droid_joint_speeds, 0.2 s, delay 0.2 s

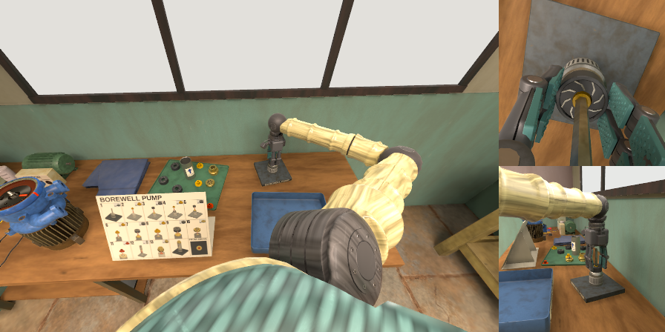R joints 132 113 41 102 73 85 -50, 430 -785 111, 0 0 -100, 74 -68 0, 48. Torso joints 727. Base. Head -55 45. Camera 96 -86 848, 40 -57 -72, -82 -57 -1

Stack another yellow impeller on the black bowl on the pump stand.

[0.00, 0.00, 0.01, 0.00, 0.00, 0.01, -0.01, 0.46, 0.000, 0.000, 0.000, 0.00, 0.00, 0.00]
